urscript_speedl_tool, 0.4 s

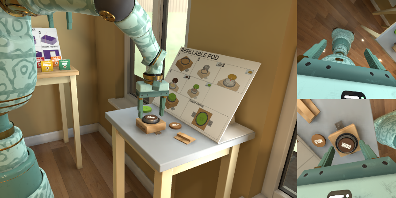R 22 346 799, -1 100 0, -94 -1 -33, 72. L -402 64 1121, 0 100 0, 86 0 -51, 110. Base. Camera 403, 1 34 94, 100 -3 0

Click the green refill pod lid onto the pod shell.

speedl(in_tool([-0.104, -0.025, -0.046, 0.00, 0.00, 0.00]), a=5) # right
rq_move(89) # right
speedl(in_tool([0.000, 0.000, 0.000, 0.00, 0.00, 0.00]), a=5) # left
rq_move(0) # left
set_base([0.000, 0.000, 0.000])
